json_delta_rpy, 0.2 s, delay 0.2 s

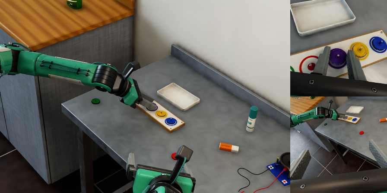R 591 -50 334, -12 92 -37, 98 5 -20, 110. L 545 547 32, 75 23 -62, 29 -96 0, 31. Camera 598 -798 1093, -4 79 -61, 100 8 3

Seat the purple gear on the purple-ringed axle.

{"right": {"position": {"x": 0.0, "y": 0.1, "z": 0.0}}, "left": {"position": {"x": 0.0, "y": -0.7, "z": -1.6}, "grip": 0.20}}
